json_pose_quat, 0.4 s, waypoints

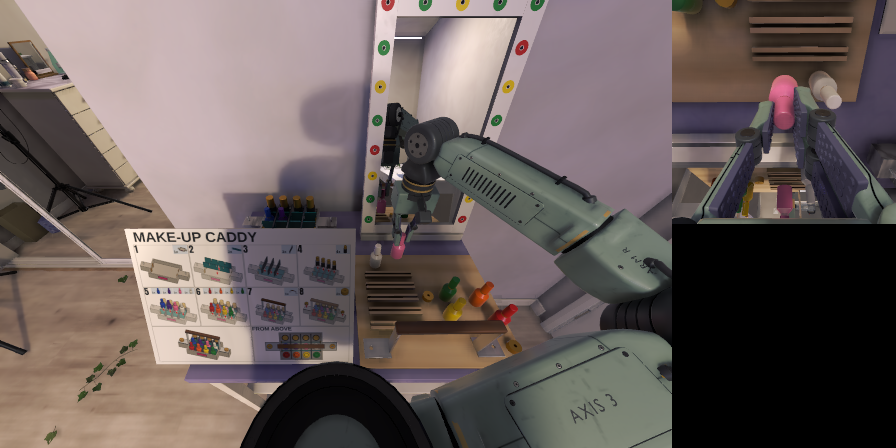R 628 -165 139, 0 0 -100, 0 100 0, 16. Base. Camera 238 0 554, 72 0 -69, 1 -100 0
{"arm": {"position": [0.628, -0.165, 0.139], "rotation": [0.002, 0.000, 1.000, 0.000], "gripper": 0.016}, "base": [0.000, 0.000, 0.000]}

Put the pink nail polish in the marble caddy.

{"arm": {"position": [0.662, -0.097, 0.191], "rotation": [0.001, 0.000, 1.000, -0.001], "gripper": 0.011}}
